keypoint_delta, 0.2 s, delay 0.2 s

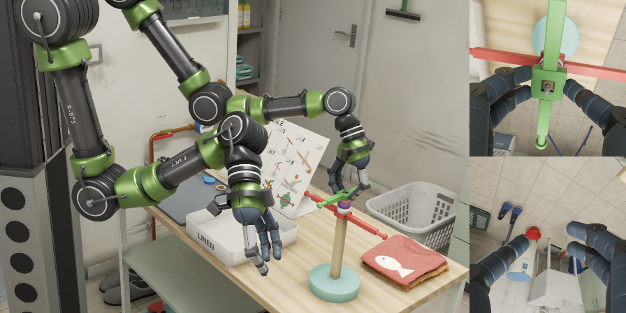R 79 587 873, 33 92 -19, 32 9 94, 38, tips 0 -28 145, 12 27 147, -12 27 146. L 311 660 1304, -5 100 6, 64 8 -76, 28, tips 0 23 145, 12 -22 147, -12 -22 146. Base. Camera 964, 1 40 92, 100 -3 0

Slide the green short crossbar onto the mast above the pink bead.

R500500500501500504498500495t500500500i500499500m500500500 L500500500504500495496499505t500504500i500496500m500496500 B500500500
